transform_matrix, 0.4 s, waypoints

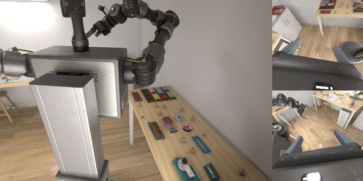R 326 68 1439, 15 82 -54, 98 -19 -1, 106. L 308 498 1218, 60 -52 -61, -80 -47 -39, 110. Base. Camera -548 -306 1561, 88 12 -46, 13 -99 1
right matrix: 0.105 0.983 0.153 0.326 0.534 -0.186 0.825 0.068 0.839 -0.005 -0.544 1.439; gripper: 0.106
left matrix: 0.080 -0.796 0.600 0.308 -0.714 -0.466 -0.523 0.498 0.696 -0.387 -0.605 1.218; gripper: 0.110
base: 0.000 0.000 0.000

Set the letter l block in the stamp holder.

right matrix: 0.141 0.975 0.171 0.348 0.657 -0.221 0.720 0.016 0.740 0.011 -0.672 1.378; gripper: 0.045
left matrix: 0.080 -0.796 0.600 0.309 -0.714 -0.466 -0.522 0.497 0.695 -0.387 -0.605 1.218
base: 0.000 0.000 0.001
